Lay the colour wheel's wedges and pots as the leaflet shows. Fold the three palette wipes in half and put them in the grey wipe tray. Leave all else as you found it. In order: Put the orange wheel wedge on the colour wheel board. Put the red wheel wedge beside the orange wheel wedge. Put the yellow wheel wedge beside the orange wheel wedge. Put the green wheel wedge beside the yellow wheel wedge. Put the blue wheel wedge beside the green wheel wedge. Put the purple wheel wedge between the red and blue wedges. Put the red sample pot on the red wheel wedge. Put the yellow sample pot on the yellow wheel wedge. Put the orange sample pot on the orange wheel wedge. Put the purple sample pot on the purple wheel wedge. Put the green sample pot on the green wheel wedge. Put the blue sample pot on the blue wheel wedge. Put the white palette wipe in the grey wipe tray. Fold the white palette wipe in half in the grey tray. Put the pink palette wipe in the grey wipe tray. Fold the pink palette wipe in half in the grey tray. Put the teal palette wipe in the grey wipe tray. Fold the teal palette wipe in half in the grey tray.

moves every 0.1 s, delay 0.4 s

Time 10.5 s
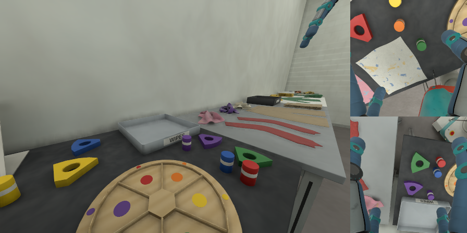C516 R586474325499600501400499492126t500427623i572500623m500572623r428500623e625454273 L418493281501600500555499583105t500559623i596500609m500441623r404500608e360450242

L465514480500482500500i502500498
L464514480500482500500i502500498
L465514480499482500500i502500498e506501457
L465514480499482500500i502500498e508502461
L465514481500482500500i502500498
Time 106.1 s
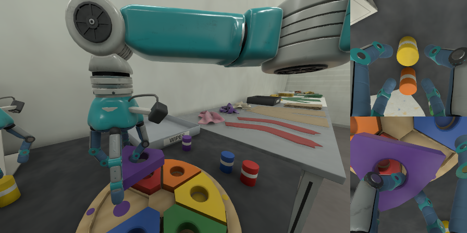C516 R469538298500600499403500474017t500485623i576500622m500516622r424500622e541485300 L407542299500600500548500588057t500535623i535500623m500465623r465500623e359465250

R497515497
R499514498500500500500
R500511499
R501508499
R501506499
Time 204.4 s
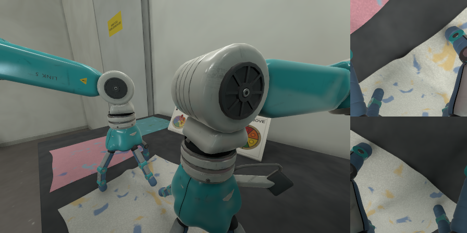C516 R505557281500600500426500432115t500436623i596500609m500564623r408500612e575502300 L465558318500600500555500583115t500564623i596500608m500436623r408500612e401484289

hold
R500499499500498500500 L499499498500502500500
R499500499500496500500 L498499496500504500500
R499500498500495500500 L497499495500505500500
R499500498500496500500 L497499495500505500500
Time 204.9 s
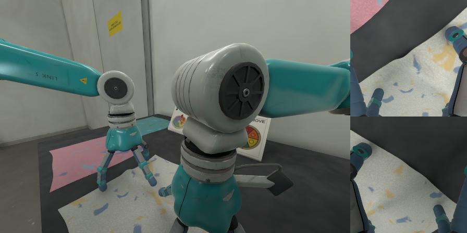C516 R505557281500600500426500432115t500436623i596500609m500564623r408500612e575502300 L465558318500600500555500583115t500564623i596500608m500436623r408500612e401484289

hold
R500499499500499500500
hold
hold
R500499500 L500499499
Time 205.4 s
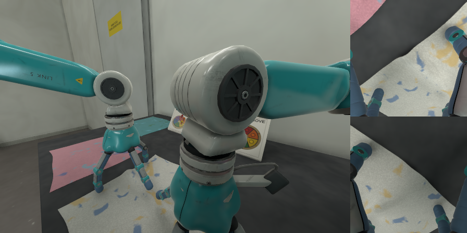C516 R505557281500600500430500428115t500436623i596500609m500564623r408500612e575502301 L464558316500600500561500580115t500564623i596500608m500436623r408500612e400484288

R500501500 L500500499
R500502499 L500502499
R500502499 L500502499
R500501499 L500502499
R500501499 L500502499
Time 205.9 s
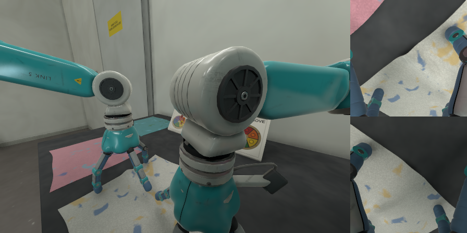C516 R505557281500600500431500427115t500436623i596500609m500564623r408500612e575502301 L464558316500600500561500579115t500564623i596500608m500436623r408500612e400484288

R500502499 L500502499
R500502499 L500501499
R500502499 L500502499
hold
R500502500
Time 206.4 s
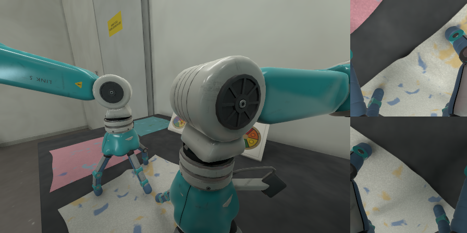C516 R505559281500600500431499428115t500436623i596500609m500564623r408500612e575503300 L464560316500600500561500579115t500564623i596500608m500436623r408500612e400485288

hold
Rt500503500m500499500r498500498 Lt500496500m500505501
R500501500 Lt500492501i498500502m500511502r498500498
Rm500498500 Lt500489501i495500505m500515502r501500501
R500501499t500504501r498500498 Li493500505r503500503
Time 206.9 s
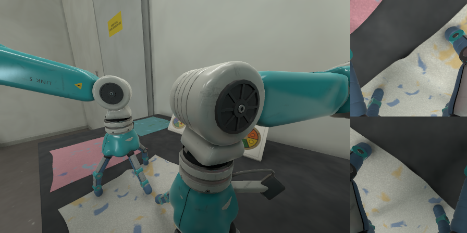C516 R505559281500600500431499427115t500435623i596500609m500564623r408500612e575503300 L464560316501600501561499579115t500564623i596500608m500436623r408500612e400485288

Rt500506502m500493502r495500496 Lt500485501i494500505m500523501r503500502
Rt500513502i498500502m500481502r497500497 Lt500482500i495500504m500527500r503500502
Rt500521502i495500504m500471501r500500499 L500502499t500484500i494500504m500523500r504500503
R500502499t500522501i493500506m500469500r504500503 L500502499t500490500m500515500r506500504
Rt500525499m500464496r505500504 Lt500497500i498500501m500508500r504500502
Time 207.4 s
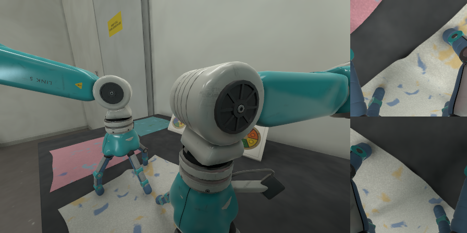C516 R505559281500600500431500428115t500436622i596500609m500564623r409500613e575503300 L464560316500600500561499579108t500560623i592500612m500439623r410500614e400485288

R501503500t500519498i495500504m500475497r505500504 Lt500503500i505500497m500499500r497500498
R501502500t500513499i494500504m500486498r506500504 Lt500509500i510500492m500491500r492500494
R500501498t500512498r506500504 L500501500t500511499i509500493m500489499r490500493
Rt500509499m500503500r506500504 Lt500513499i507500494m500487499
Rt500510499i497500502m500500501r506500503 Lt500510499m500486499r495500496
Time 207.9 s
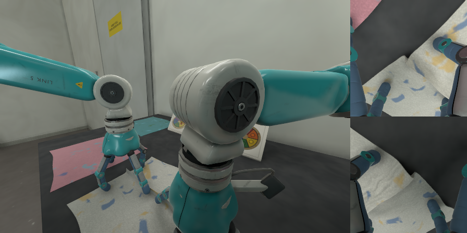C516 R505559281499600500431500427082t500449624i591500613m500545624r410500613e575503301 L464560316500600500561500579082t500548624i584500617m500453624r417500618e400485289

R499501498i498500501r502500501 Lm500487498
Rt500506500i499500500m500501501r499500499 Lt500504499m500489498r497500497
Ri502500498m500502501r495500497 Lr497500497
Ri505500497r494500496 L500500499t500500499m500497500
Rt500502500i505500497m500505501r494500496 L500500499t500493501m500505501
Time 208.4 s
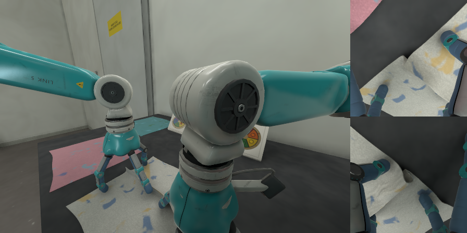C516 R505559281500600500431500428055t500461623i585500618m500530621r418500619e575503300 L464560316500600500561500579101t500560623i595500610m500445624r407500612e400485288

Rt500493501i507500495m500514502r493500495 L500501499t500486502i498500502m500516503r499500499
Rt500483501i508500494m500524502r492500494 Lt500476501i496500504m500531501r501500501
Rt500480500i508500493m500527501r491500493 L499502499t500466498i495500504m500546496r503500502
Rt500479499m500528499r494500496 L499503499t500466495i495500504m500549492r504500503
Rt500485498m500528498r496500497 L499503500t500478496i495500504m500536493r505500504
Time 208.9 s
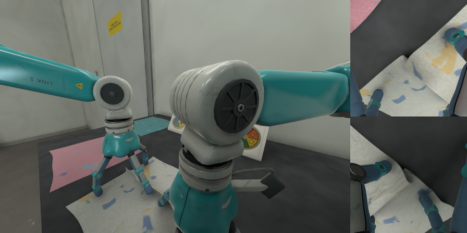C516 R505559281500600500431500428053t500463623i587500615m500530622r413500616e575503300 L464560316500600500561499579113t500562622i596500609m500436622r406500611e400485288

Rt500490498i503500497m500527497r499500499 L500502500i495500504m500518495r506500504
Ri503500497m500525497 Lt500488498i494500504m500509497
Rt500497500m500519497 Lt500492500i495500504m500500501r504500503
Rt500500501m500505499r498500498 L500500499t500496501m500497503r505500503
Rt500502501m500491502 L500501500t500500502i497500502r504500502
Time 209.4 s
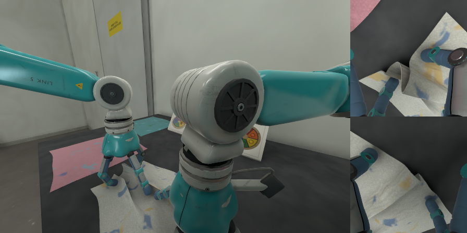C516 R505559281499600500431499428092t500441623i593500611m500547623r404500608e575503300 L464561316500600500561500579035t500527620i590500614m500478619r411500614e400485288

R501501499t500503501m500487503 Lt500501503i500500499m500495503r499500499
Rt500504500 Lt500502503i503500498r498500498
Rt500504501i503500497m500490502r498500498 L500502499m500496502r496500498
Rt500518502i501500499m500471501r501500500 Lr496500497
R501502499t500532500i499500501m500453495r503500502 Li504500497r495500497
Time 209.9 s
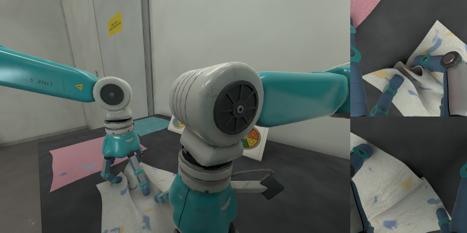C516 R505560281500600500431500427116t500437622i593500611m500566621r406500610e575503300 L464561316501600500561499579023t500518620i584500618m500481620r419500620e400486288

Rt500538498i496500503m500446490r505500504 L499502499i505500496m500496502r495500496
R501503499t500531496i495500503m500459490r505500503 Li506500496r495500496
R499502497t500521496i497500502m500483494r501500501 Lt500507503m500493503r496500497
Rt500501500i503500498m500513505r498500498 Lt500520505i503500497m500482504r496500497
Rt500480502i508500494m500536509r490500492 L499501498t500534503i503500497m500469503r495500496
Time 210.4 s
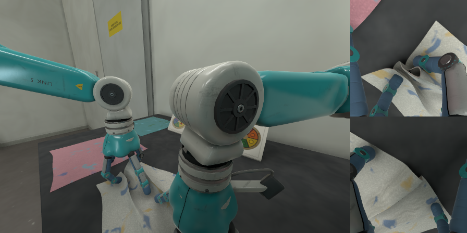C516 R505559281499600500431500427094t500444623i592500612m500551623r408500612e575503300 L464561316501600501561499579023t500517621i588500616m500480621r414500616e400486288

Rt500475502i508500494m500541507r491500493 Lt500536502m500465502r496500496
R501500500t500473501 Lt500537500i503500497m500465500
Rt500478499m500527500r494500495 L500503500t500529497m500469498
R500501498500500500500t500485499m500525499 L499502499t500521496i503500497m500470497
Ri502500498m500525498 Lm500472496r499500500
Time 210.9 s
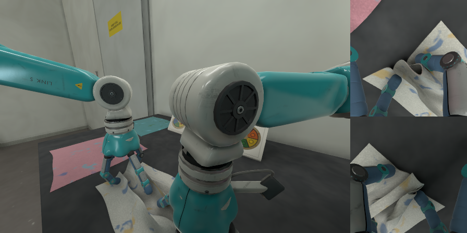C516 R505560281500600500431500427045t500467621i591500613m500525621r413500616e575503301 L464560316500600500561499579038t500525622i592500612m500473622r407500611e400485288

Rt500502500m500523497 Lt500495501m500479495
Rt500508501m500518497 Lt500489503m500489497
R500501499t500512501m500503500 L500499499t500487503i505500496m500507502
Rt500518501i500500499m500478503r501500501 L500501499m500513504
Rt500529499i498500502m500458500r504500503 Lt500498501m500514503
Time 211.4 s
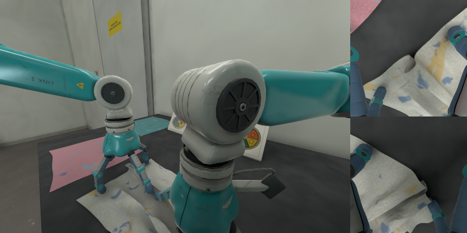C516 R505559281499600500431499428104t500436622i595500610m500553623r404500609e575503300 L464560316500600500561500579116t500567620i591500613m500438622r404500608e400485288

Rt500539495i496500503m500445491r506500505 Lt500501501m500510502
Rt500534493i495500504m500449487r506500505 L499502498
Ri495500504m500466488r505500504 Lm500506502
Rt500509498i494500504m500488496r505500504 Lt500488502i499500501m500521502r501500501
R500500500t500506501m500500504r506500504 Lt500474501i497500503m500540498r504500503
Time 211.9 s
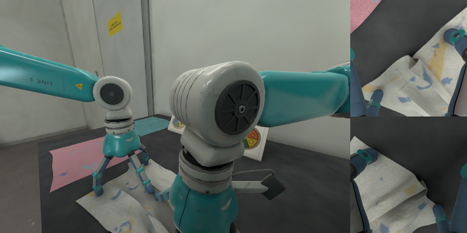C516 R505559281500600500431500428096t500448623i593500611m500557623r405500609e575503300 L464560316501600501561499579113t500562622i595500610m500436622r404500608e400485288

R500501500t500502503m500506507r506500504 L500501500t500462498i494500505m500555489r506500505
R500502500i496500502m500506506r504500502 Lt500464496i493500505m500551487
Rt500502502i496500502m500503503r503500502 Lt500470492i494500504m500533486r505500504
Rt500501503m500503503 Lt500485495i495500504m500506499r505500504
Rt500497504i501500500m500505503r499500500 Lt500497499i498500502m500495505r503500502
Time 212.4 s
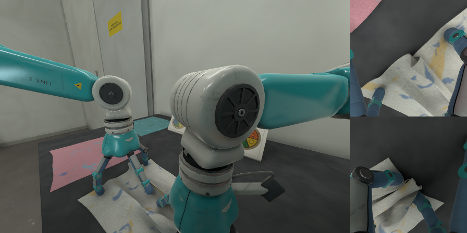C516 R505560281500600500431500428016t500482618i585500617m500512616r414500617e575503300 L464560316501600501561499579090t500555624i594500610m500451623r406500610e400485288

R499502498t500484505i507500496m500518505r494500496 Lt500513504i503500498m500478511r498500498
R499502498t500469504i511500492m500531504r490500493 Lt500526505i506500495m500464510r494500495
R499501499t500465503i512500491m500535502 Lt500528504i508500494m500461507r492500493
Rt500463501i510500492m500536500r494500495 Lt500527502i507500494m500465502r493500495
Rt500468498i506500495m500531498 Lt500521499m500469499
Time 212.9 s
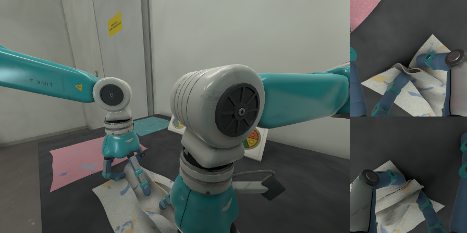C516 R505560281500600501431501428018t500484620i582500619m500516620r417500619e575503300 L464561316500600500561500579018t500522618i588500616m500490614r412500615e400486288

Rt500474497m500524497r497500497 L499502499t500515498i503500497m500472498
R501501500t500480497m500517497 Lm500476497
Rt500498500m500504500r494500495 Lt500495501m500495500
R500500499t500516503i499500501m500483502r495500496 Lt500491502i500500501m500513501r501500501
R501501500t500530501i496500504m500464499r498500498 L500501498t500483502i497500503m500528500r504500504
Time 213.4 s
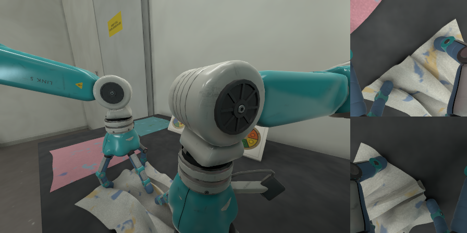C516 R504559281500600500431500427085t500452623i596500609m500550623r409500613e574503300 L464560316501600500561499579083t500552623i595500610m500456623r404500609e400485288

Rt500540496i495500504m500450491r502500502 Lt500475499i495500504m500539495r505500504
Rt500541492i495500504m500449485r506500504 Lt500469496i494500505m500545489r505500504
Rt500531493i493500505m500470489r505500504 Lt500476496i493500505m500530491r505500504
R498500497t500513496i499500501m500490496 L498502498t500486498i497500502m500512496
Rt500490504i504500497m500514508r498500498 Lt500503501i502500498m500488505r499500499
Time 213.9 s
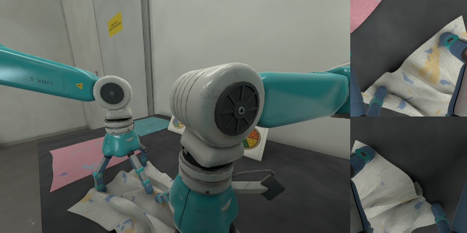C516 R505560281500600500431500428097t500443622i595500609m500553622r406500610e575503300 L464560316500600500561500579095t500555623i596500609m500447622r404500609e400485288

R500498499t500475507i507500495m500534512r494500495 Lt500516503i511500491m500471509r495500496
Rt500473506i505500496m500538510r493500494 Lt500519503m500467508r493500494
Rt500476504i504500497m500529505 Lt500521503m500475504
Rt500480501i503500497m500523502 Lt500518501i505500496m500480501
Rt500479501i505500495 Lt500515500i503500497m500481500r499500499
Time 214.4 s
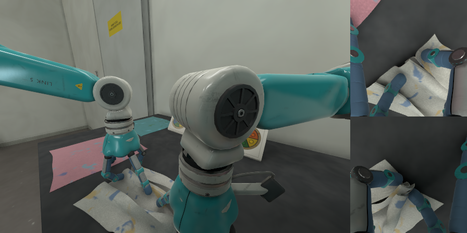C516 R505560281500600500431500428018t500479617i587500616m500510613r411500614e575503300 L464561316501600501561499579032t500530620i585500618m500485616r410500614e400485288

Rt500488501m500510501 L499502499t500512499i503500497m500483500
Rt500499501 Lm500483500
R501502500t500496501i503500497m500488499r501500501 Lm500484500
Rt500504500i501500500m500479496r504500504 Lt500501500
Ri497500502m500480497r505500504 Lt500498501m500487500
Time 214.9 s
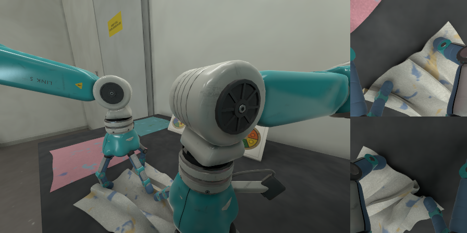C516 R505559281500600500431500427075t500452623i592500612m500541622r404500609e575503300 L464560316501600500561499579079t500551623i594500610m500458622r404500608e400485288

Rt500503500i499500501m500489498r504500503 Lt500493501i502500498m500503501
R500501499t500502500i501500499m500505502r501500500 Lt500481500i501500499m500521498r503500503
Rt500501500i505500496m500518503r496500497 L499502498t500470496i498500501m500538491r505500504
Ri504500496m500520503r495500496 Lt500463492i496500503m500548483r505500504
Ri503500497m500519502 Li495500504m500534486r505500504
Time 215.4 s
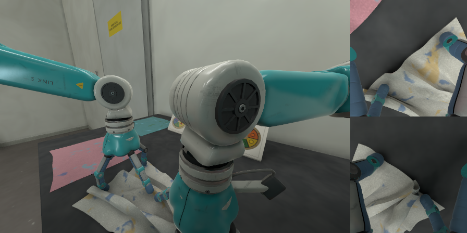C516 R505559281500600500431500428063t500451623i592500613m500528621r407500611e575503300 L464560316500600500561500579094t500556623i594500611m500449623r404500608e400485288

Rt500501500i503500497m500519501 Lt500517502i508500494m500473506r496500497
R500499499500500500500t500501500m500519501r498500498 Lm500463512r495500496
Ri503500497m500519500 Lt500526505i508500493m500464510
Rm500515499 Lt500520502i503500497m500479502
Ri503500497m500510499 Lt500515501i503500498m500484501
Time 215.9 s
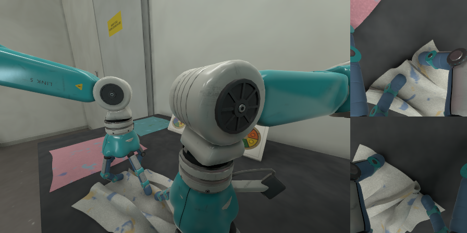C516 R505559281500600500431500428069t500452623i593500611m500535622r405500609e575503300 L464561316500600500561500579017t500521617i588500616m500491611r409500613e400486288

Rm500506500 Lt500514500i502500498m500485501
Ri505500496m500506500r499500499 Lt500512499i503500497m500487500
Rt500510499i503500497m500484501 Lt500506499m500487500
Rt500521496i501500499m500466496r502500502 Lt500499500i501500499
R499501499t500531491i497500502m500450487r504500503 Lt500493501m500494501
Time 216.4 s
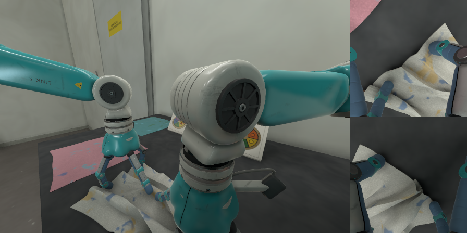C516 R505559281500600500431500428088t500453623i592500612m500555622r405500610e575503300 L464560316501600500561499579072t500544623i593500611m500458623r404500609e400485288

Rt500528490i496500503m500455484r506500505 Lt500491501m500499501
Rt500519494i496500503m500475490r506500505 Lm500500501
R500500500t500506501i497500502m500497502r505500504 Lt500498500m500502500
R500501500t500498506m500508509r505500503 Lt500491500i498500502m500513499r501500501
R500501499i499500500m500510508 Lt500483498i495500504m500523496r504500503
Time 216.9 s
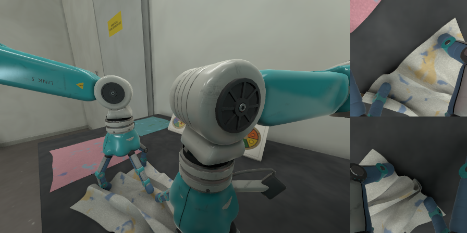C516 R505559281500600500431500428045t500472620i591500613m500531621r407500612e575503300 L464560316500600500561500579086t500553622i596500608m500454622r404500609e400485288

R500501499t500500504i501500499m500505505 Lt500479497m500528494r506500505
R500502499t500502503i503500498r503500502 Li495500504m500521495r506500505
Rt500501503i506500496m500502503r502500501 Lt500502501i504500497m500486503r496500497
Ri508500494r501500500 Lt500512502m500476505
R500499500500500500500t500499502i508500494r497500498 L500499500500500500500t500516502r496500496
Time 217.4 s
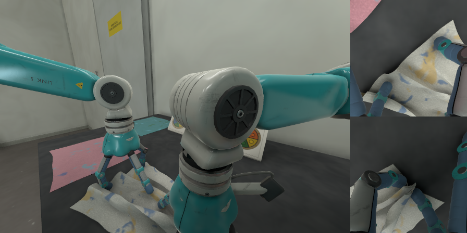C516 R505560281500600500431500428014t500487618i583500619m500514618r415500617e575503300 L464560316500600500561500579072t500547623i595500610m500461622r405500610e400485288

Ri507500495m500502502r495500497 Lt500516502m500484502r497500497
R500500500i507500495r495500497 Lt500511501m500486501
Rr496500497 Lm500486501r498500498
Ri504500497 Lm500486501
Lt500502500
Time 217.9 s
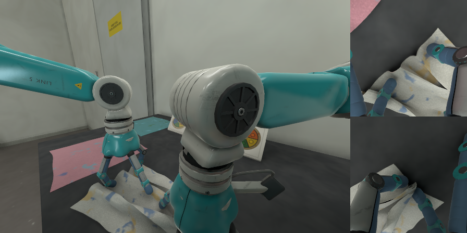C516 R505560281500600501431501428012t500490621i585500617m500515621r416500617e575503300 L464560316501600501561499579068t500544623i596500608m500463622r406500611e400485288

Ri502500498m500503502r498500498 Lt500501500m500488500r498500498
R500501499t500497502r497500498 Lt500499500
Rt500494502i502500498m500506502 L499502498t500498500r498500498
Rt500482504i502500498m500516503r496500497 Lt500496499
Rt500472503i505500495m500526503r495500496 Lr496500496
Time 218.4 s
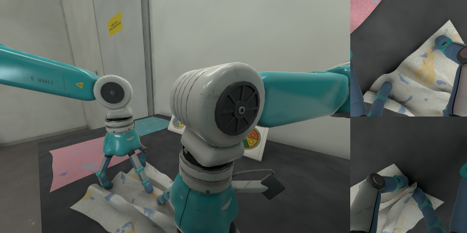C516 R505560281500600501431501428012t500490621i592500613m500515621r411500614e575503300 L464560317501600501561499579081t500551624i597500608m500456623r407500612e400485288

Rt500472502m500528502 Lt500495500m500494501
Rt500469501m500528501
Rt500474499m500526500 L499502498t500497500m500494501
Rt500478499i505500496m500523500 Lt500497500m500495501
Rm500521500
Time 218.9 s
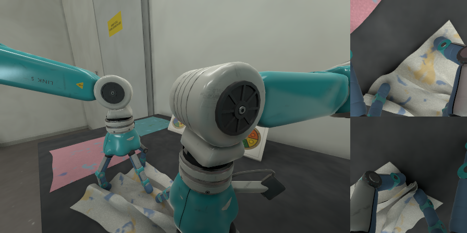C516 R505559281500600501431501428026t500482622i590500614m500521622r407500611e575503300 L464560317501600501561499579082t500548623i597500608m500452623r408500612e400485288

R499501498t500498500m500520500 Lm500496501
Rt500504501m500506502 Lt500498500
Rt500513501i499500500m500488500r502500502 L499502498m500497501
Rt500521499i497500503m500473496r505500504
Rt500528495i495500504m500462488
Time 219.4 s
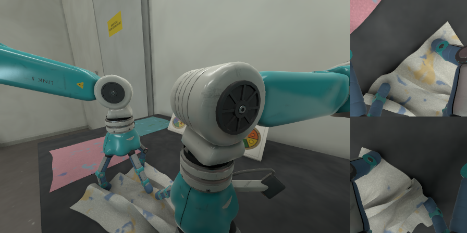C516 R505560282500600501431500428081t500446622i594500611m500540621r404500609e575503300 L464560316500600500561500579080t500545623i597500608m500452623r408500612e400485288

Rt500523496i494500504m500469490r505500504 Lm500497500
Rt500515497i494500504m500486496r505500504 L499501499
R500500499t500505501i494500504m500499504r505500504 Lm500498500
R500500500t500500502i494500504m500504507r506500504
R500501499t500498502i494500503m500505505r505500504 L499502499
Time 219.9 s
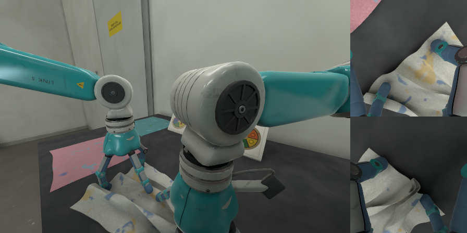C516 R505560281500600501431501428049t500461622i592500612m500524619r408500612e575503300 L464560316500600500561500579078t500545623i597500608m500453623r408500612e400485288

R499502499t500498502i495500503m500503503r503500502
Rt500499502i498500501m500502502r501500500 Lm500499501
Rt500499502i503500499m500502502r497500498 Lt500500499
R499501499i505500497m500503502 Lm500500501
Rt500497502i506500496r496500497
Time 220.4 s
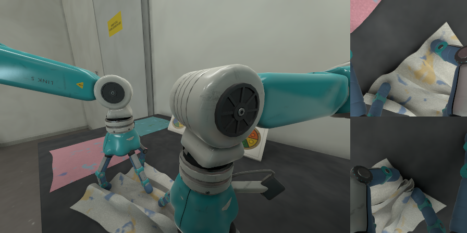C516 R505560281500600501431501428024t500476620i583500618m500513619r415500617e575503300 L464560316500600500561499579078t500544623i597500608m500453623r408500612e400485288

Ri506500496m500504502r496500497
Ri506500496r496500497 Lt500501501
Ri505500496r496500497
R500501500i503500497m500504502r497500497
Ri503500498r497500498 L500501499m500500501
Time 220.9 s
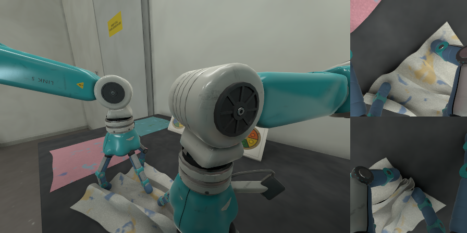C516 R505560281501600501431501428025t500476621i585500617m500514620r413500616e574503300 L464560316500600500561500579077t500545622i597500608m500454623r408500612e400485289

hold
Ri502500499
Rr499500499
R500502500i501500499 Lm500501500
hold
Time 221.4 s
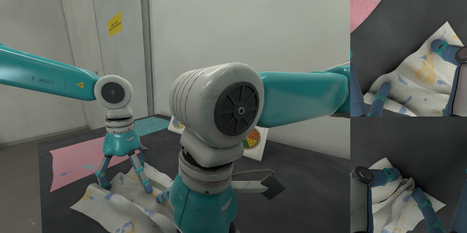C516 R505560281500600501431501428025t500476621i594500611m500514621r406500611e575503300 L464560316500600500561500579077t500545623i597500608m500454624r408500612e400485288

hold
R500501500
Ri502500498 L500502500
hold
Lm500501500
R500502500 Lt500501500
L500501499
hold
R500501500
L500502500
hold
L500501500
hold
R500502500
hold
L500502500
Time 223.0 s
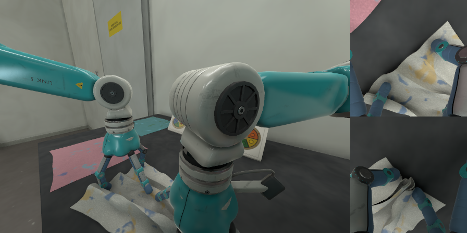C516 R505560281500600501431501428025t500476621i592500612m500515621r406500610e575503300 L464560316500600500561500579077t500545623i597500608m500454623r408500612e400485288

R500501500
Lm500502501
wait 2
R500499500t500496502i502500498m500504502 L500499500
R500496500t500492502m500511503r499500499 L500496500
R500492500t500485502m500522503 L500491500
R500488499t500482501i505500496m500527501r498500498 L500487499
R500485499 L501484499t500499500m500499500
R501485500m500513499 L501484501
R503486504502500498500 L505486506503500498500
R506487508504499496500 L510489511505501496500
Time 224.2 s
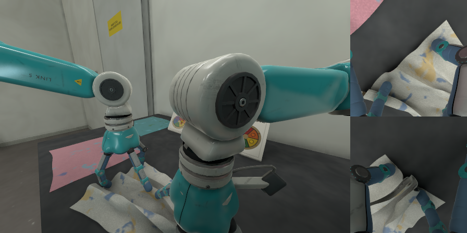C516 R505558281500600501431501428049t500465624i591500613m500528624r405500610e575502300 L464558316500600500561499579076t500546623i597500608m500456624r408500612e400484288

R509490512505498495500 L514492515506502495500
R512494516507498494500 L517495518507502494500
R514496519508498493500 L518496519508502493500
R514496519508498492500 L517496518508501493500
R514497518508498492500 L517496518508501493500
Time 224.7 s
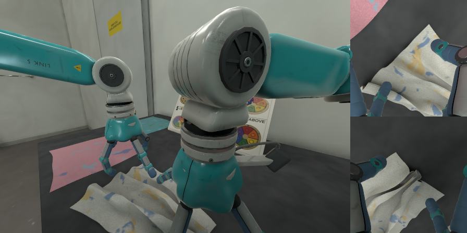C516 R507551284504600505432506427076t500455624i596500609m500545623r404500608e574497302 L467551320504600505562493578076t500545623i597500608m500455624r408500612e400481288

R513498517508499492500 L517498518508502494500
R509503512506499494500 L513503514506502495500
R505507506 L508507509504501497500
R502509501 L504510503
R500509500 L502510500
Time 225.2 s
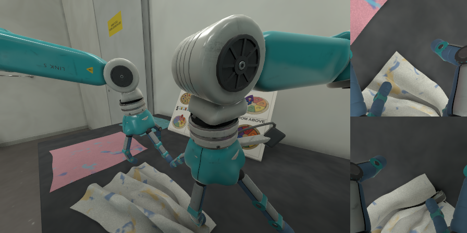C516 R514549294516597519437525427076t500455624i596500609m500545623r404500608e575491303 L476550331516597519562475574076t500545623i597500608m500455624r408500612e403483290

R500508499 L500507499
R500505499 L499505499
hold
hold
hold
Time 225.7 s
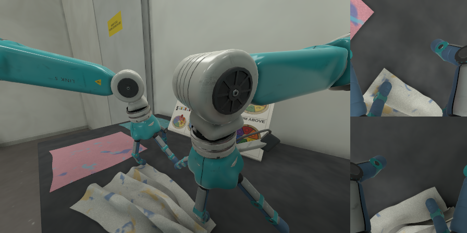C516 R516554297520595523438530427076t500455624i596500609m500545623r404500608e575491303 L480554334520595523562469572076t500545623i597500608m500455624r408500612e406487290

R500499499
R500500499 L500499499
L500500500
R500500499
R500501499
L500500499
R500500500 L501500499
